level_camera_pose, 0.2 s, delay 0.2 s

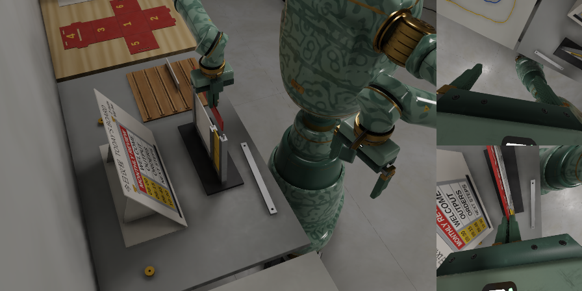R -18 868 885, 0 100 0, 94 0 35, 3. L 283 716 524, 0 100 -1, -55 0 84, 110. Base. Camera 1155, 0 77 64, 100 0 0
R495717471500600500594500535003 L571679381500600499445500584110 B500500500

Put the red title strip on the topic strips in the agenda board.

R495721471500600500594500535000
